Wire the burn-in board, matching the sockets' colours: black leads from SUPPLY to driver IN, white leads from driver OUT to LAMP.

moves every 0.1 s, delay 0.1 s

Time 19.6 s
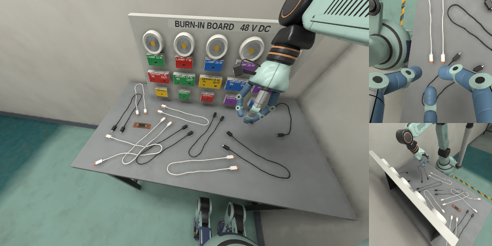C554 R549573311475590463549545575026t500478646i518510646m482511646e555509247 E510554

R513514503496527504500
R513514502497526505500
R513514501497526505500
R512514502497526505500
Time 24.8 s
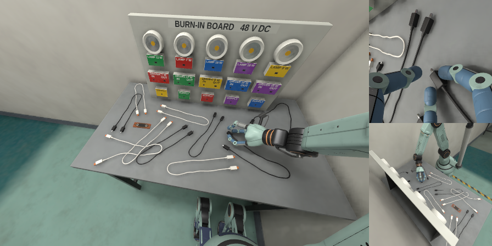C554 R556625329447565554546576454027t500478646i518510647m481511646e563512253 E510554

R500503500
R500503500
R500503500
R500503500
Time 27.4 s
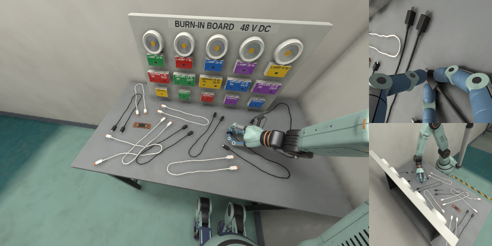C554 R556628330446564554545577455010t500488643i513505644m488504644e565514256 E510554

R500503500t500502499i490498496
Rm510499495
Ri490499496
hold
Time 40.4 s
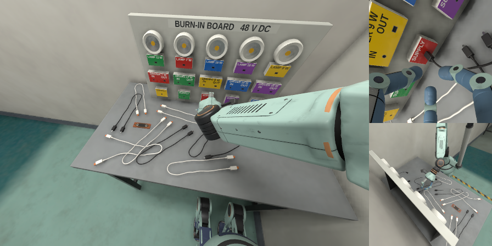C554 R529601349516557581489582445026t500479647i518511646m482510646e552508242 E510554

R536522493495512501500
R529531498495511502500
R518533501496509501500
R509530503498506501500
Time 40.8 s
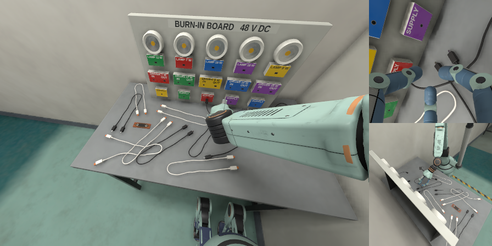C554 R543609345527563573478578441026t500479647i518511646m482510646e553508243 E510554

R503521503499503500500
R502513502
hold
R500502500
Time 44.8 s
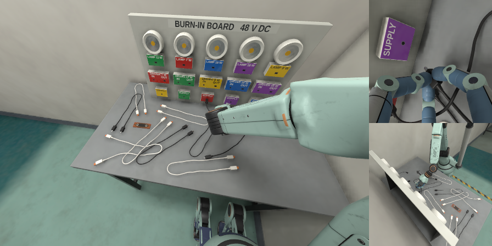C554 R550618352536564567470577443005t500493643i513503645m489503645e549513255 E510554

R507468498493491496500
R510472497491487494500
R514490498491485494500
R516511502492484495500
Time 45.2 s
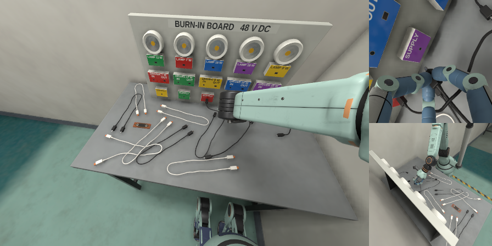C554 R553605351532569564482571432005t500493643i513503645m489503645e553508244 E510554

R514520511497484495500
R510520519502485496500
R507518519505489497500
R505514515508493498500
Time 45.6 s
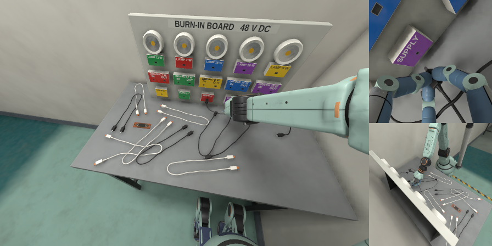C554 R559613357520570568505569428005t500493643i513503645m489503645e554510248 E510554

R503509510509497499500
R500505507509499500500
R499502504506499500500
hold
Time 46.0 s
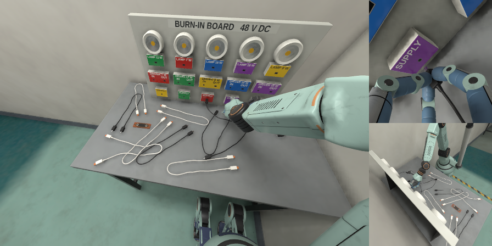C554 R560616361518561577509577437005t500493643i513503645m489503645e554512254 E510554

R499500500501500500500
R499500500
hold
hold
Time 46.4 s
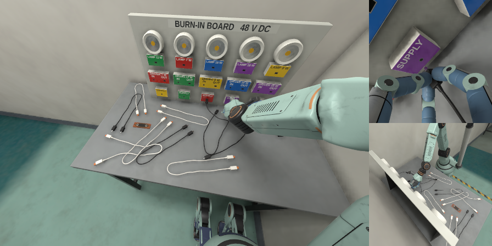C554 R559616361518560578509578438005t500493643i513503645m489503645e554512255 E510554

hold
R502499501494500500500
R502498503489500500500t500515490i471488480m527488480
R503497505489500500500t500517489i470487478m529487478
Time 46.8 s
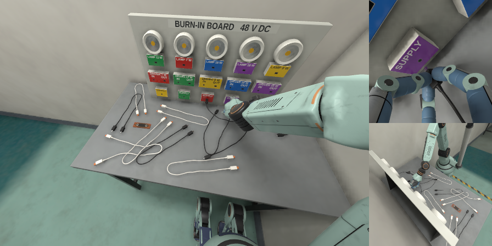C554 R560616361518565574509574433005t500494643i513503645m489503644e554512255 E510554

R501496507492500501500m529487478
R500497506497499502500i470488478
R500499504502499501500m529487478
R501500503503500500500i469488477
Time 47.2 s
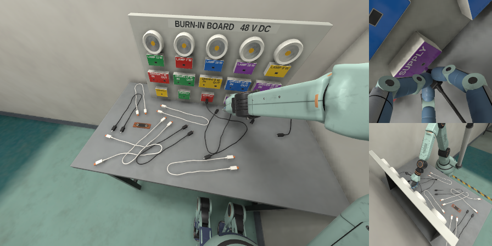C554 R560615363517571568509568427004t500495643i513503645m489503644e554512255 E510554

R501500504
R501500504
R501500504
R501500504
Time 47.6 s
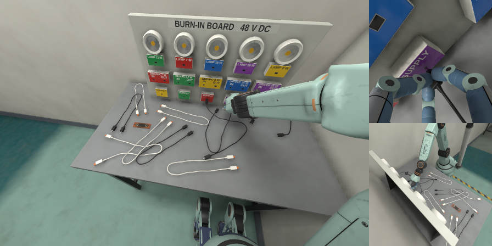C554 R561615365517569570509570429004t500495643i513503645m489503644e554513256 E510554

R501500504
R501502506
R501503509
R502503510
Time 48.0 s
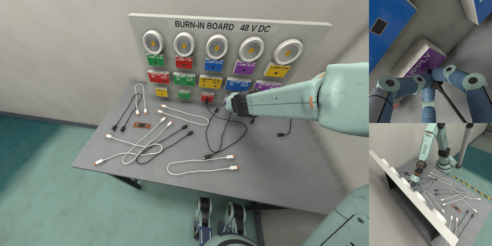C553 R561615367517569570508570429003t500495642i513503645m489503644e554513257 E510554

R502504511
R502504511
R503505513
R503505513
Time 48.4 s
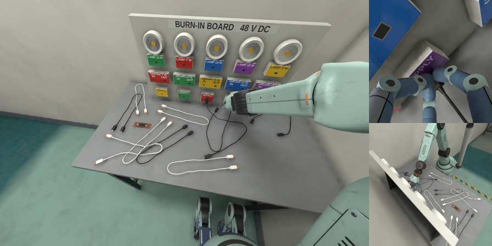C553 R561615369517569570508570429003t500497641i512505645m489505645e554514260 E510554

hold
hold
R502504507t500509494i476487485m523487485
R501503503t500503498i491495496m509495496
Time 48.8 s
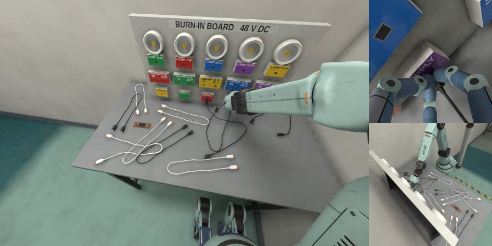C553 R561615369517569570508570429003t500498641i512506645m489505645e554514260 E510554

R500502500t500499500i501501500m500501500
R500501497t500498500i502502500m498502500
R499499493t500496500i504503500m497503500
R498496487t500489502i505505500m495505500
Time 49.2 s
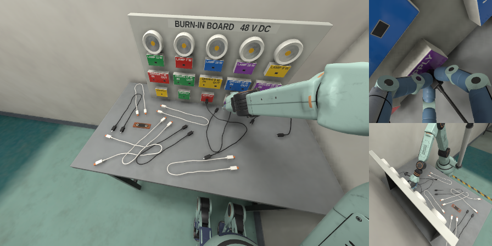C554 R561615367517569570508570429008t500494642i515506645m486505645e554514257 E510554

R496487480t500487504i504504501m494506501
R495482477t500490504i502502501m497503501
R496487485t500494502i500501501m499501501
Rt500497501
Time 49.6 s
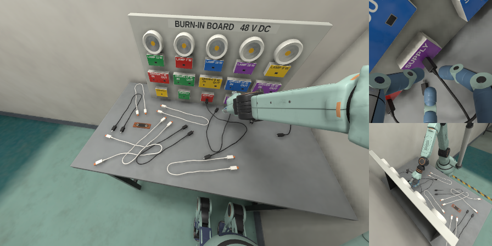C554 R559609359517569570509570429025t500481646i519510646m481511646e554510249 E510554

hold
R500501500
R500500499
R500497498497500500500
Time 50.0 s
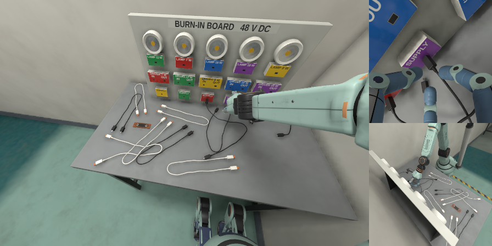C554 R559609358517569570509570429026t500479646i519511646m481511646e554509247 E510554

R500494496493500500500
R498490492
R496487486499500500500
R497482479503502501500
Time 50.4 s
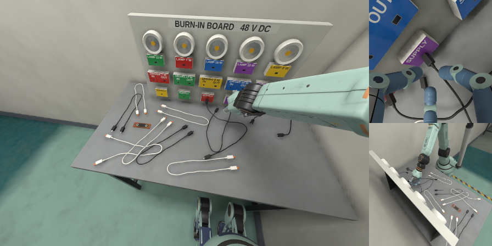C554 R559606355517574566509565425026t500479646i518511646m481510646e554509245 E510554

R500480474507505502500
R510485475506510503500
R520493480504515504500
R528503489503517504500
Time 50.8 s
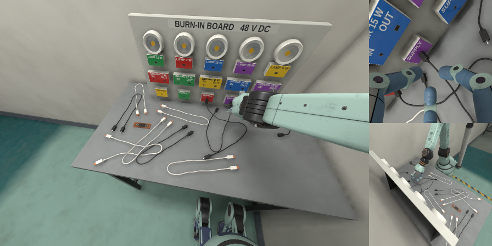C554 R561598346522569569498571430026t500479646i518511646m481510646e555506232 E510554

R533512495503518504500
R534516497504519504500
R532519497504519504500
R523525496504518503500
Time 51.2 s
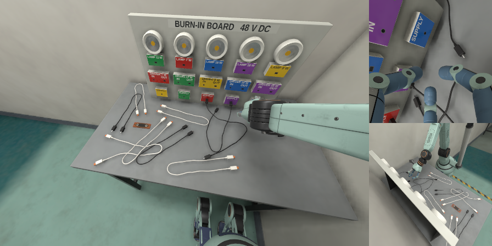C554 R574602343534567566478574436026t500479646i518511646m482510646e555506233 E510554

R514530496504517502500
R505529497504513502500
R501525497503509501500
R500517497
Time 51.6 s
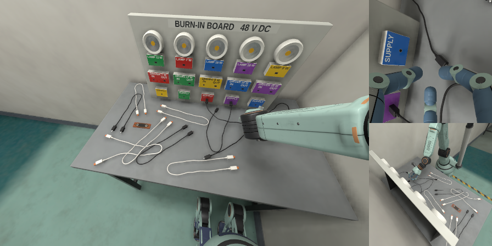C554 R581615341547565560460576449026t500479646i518511646m482510646e555508244 E510554

R499510499
R499505499
hold
hold
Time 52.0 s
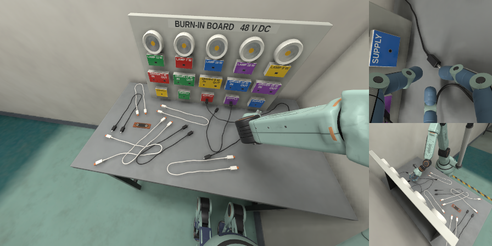C554 R581619340549564559459577451026t500479646i518511646m482510646e554510249 E510554

R502501502
R505503504500501501500
R510504508
R513505511500501500500
R514508512500502500500
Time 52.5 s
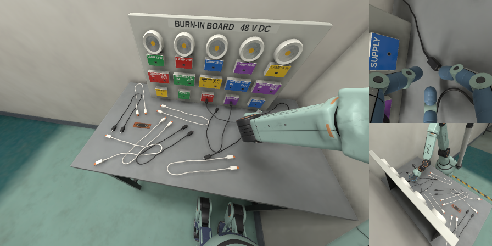C554 R583620341549565559458576451026t500479646i518511646m482510646e555511251 E510554

R512509511500502500500
R508509508
R504507504
R501507501
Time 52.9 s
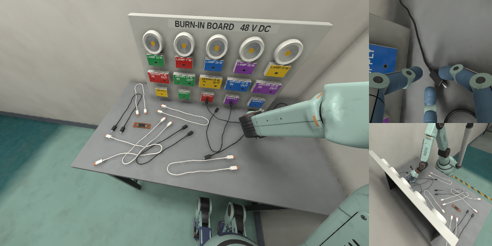C554 R588623346550565558457576452026t500479646i518511646m482510646e556514257 E510554

R500507500
R500506500t500503499i495497498m505497498
R500505500t500504500i496498500m504498500
R500504500t500502499i496498499m503498499
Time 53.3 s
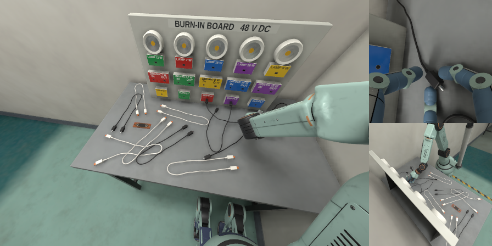C554 R589627347550565558457576452024t500480646i518510646m482510646e556515260 E510554

R500503500t500506498i493497497m507496497
R500504500t500510496i488495494m512494494
Ri488495494m512495494
R500502500t500506498i488496495m512496495
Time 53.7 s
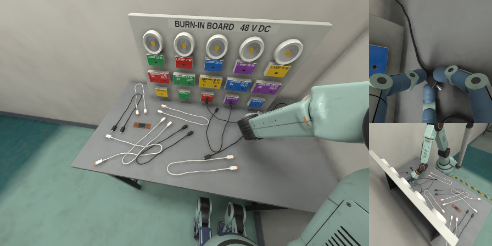C554 R589628347550565558457576452011t500487644i513504644m487505644e556516261 E510554

Rm512497495
Rt500504499i488497495
Rt500504498m513497494
R501499501i487497494
R501495501t500504498
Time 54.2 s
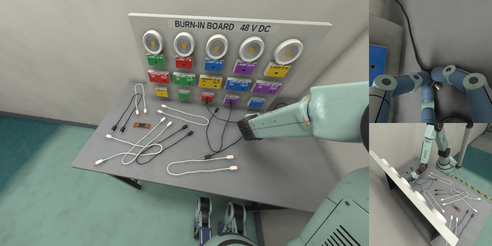C554 R589628347550565558457576452007t500491643i512503644m487503644e556516261 E510554

R500490500
R500487500
R500488500
hold
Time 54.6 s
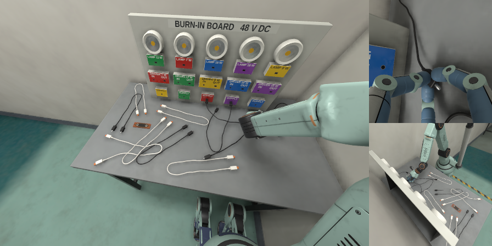C554 R589625347550565558457576452007t500491643i512503644m487503644e556514258 E510554

hold
hold
R500496500500502500500
R500492498499505500500
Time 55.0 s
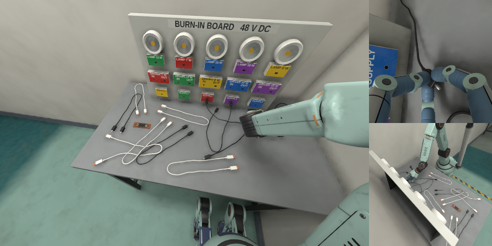C554 R589623347550565557457576452007t500491643i512503644m487503644e556514257 E510554

R498488491499508501500
R497486482499510502500
R496491471498511502500
R495498462498512502500
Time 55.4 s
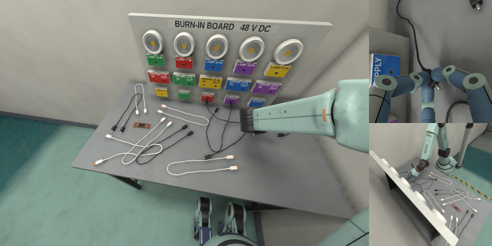C554 R588618341556566550450575457007t500491643i512503644m487503644e555512253 E510554

R494503459498513502500
R494507460498513502500
R496514470498512502500
R498519481498512502500
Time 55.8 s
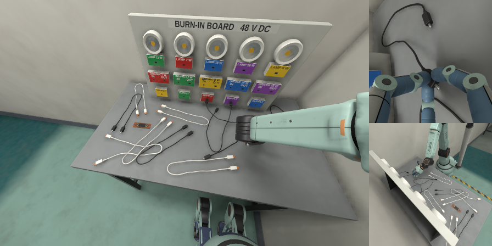C554 R586620324562569537440572465007t500491643i512503644m487503644e554509246 E510554

R499517491498509501500
R499511497499505501500
R500506499500503501500
R500502500
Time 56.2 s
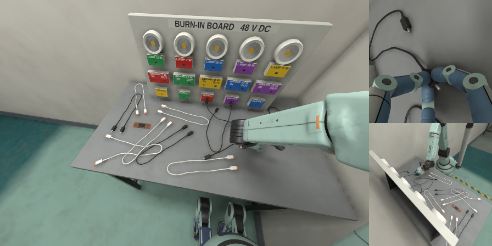C554 R586626320565571529436571471007t500491643i512503644m487503644e553511250 E510554

hold
hold
hold
hold
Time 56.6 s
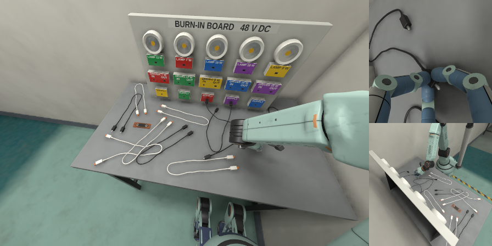C554 R586626320565571528435571471007t500491643i512503644m487503644e553511251 E510554

hold
R500499500t500502499i493498497m508498497
R500498500t500501500i499500500m501500500
Rt500498500i502501500m498501500
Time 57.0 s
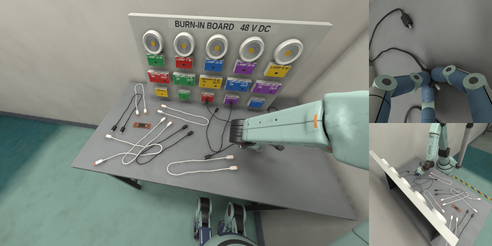C554 R586626320565571529435571471007t500491643i513503644m487503645e553511251 E510554

R500499500t500496500i503502500m497502500
Rt500491501i505504500m494504500
Rt500490502i506506501m494506501
Rt500492502i504506501m497505501
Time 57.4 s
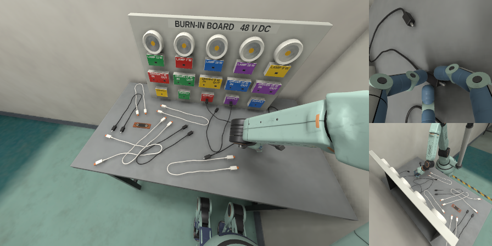C554 R586625320565571529435571471018t500485644i517506645m482506645e553511251 E510554

R500499500t500495502i502504501m499504501
R500493500t500497501
R499488500t500498501i501501501
R492487496i501501501m499501501
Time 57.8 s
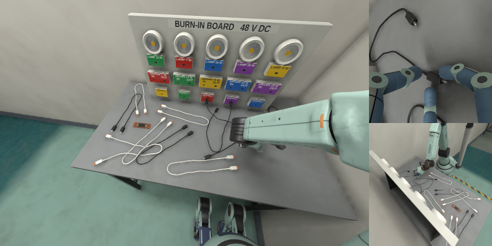C554 R586624320565571528435571471028t500478646i520510646m481511646e554510249 E510554

R484489493i500501500m500501500
R480491491t500504498i495498498m505498498
R482493492t500501500i499500500m501500500
R489496495t500504499i495497498m505497498
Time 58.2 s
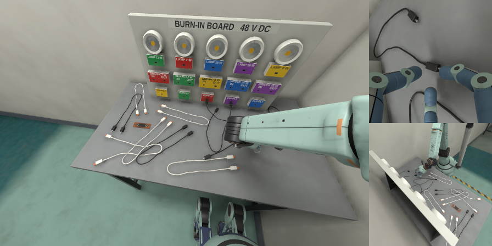C554 R579619317565571529435571472025t500479646i518510645m482511645e554508244 E510554

Rt500507497i491495496m509495496
Rt500499501i501501501m498501501
hold
R500500500m494503503
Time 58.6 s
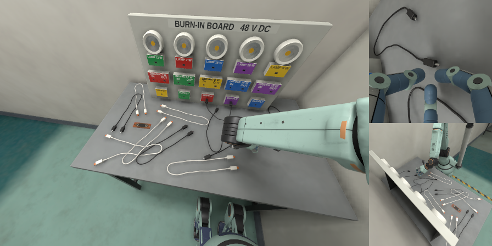C554 R577618316565571529435571471015t500483644i513508644m487508644e554508243 E510554

R500497500
R500494500502500500500
R500489501504500501500
R501484501505500501500
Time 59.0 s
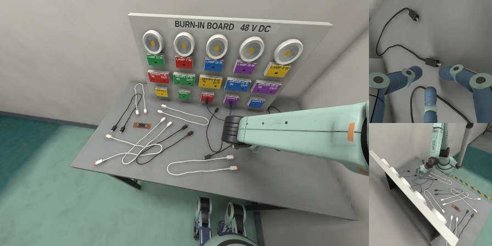C554 R577616316565570530435571473027t500479647i518511646m481511646e554508242 E510554

R502478502506497502500
R503473504507494502500
R504471505507488502500
R505471507507483501500
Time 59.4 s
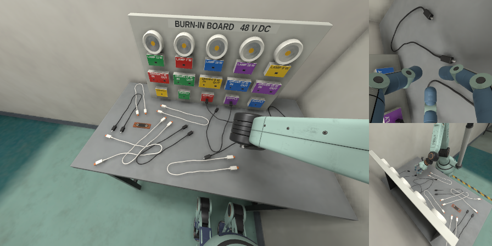C554 R578606318560569541435572475027t500479647i518511646m481511646e556505231 E510554

R506472508506481499500
R507473510505481496500
R507473511504481494500
R507474511503481493500
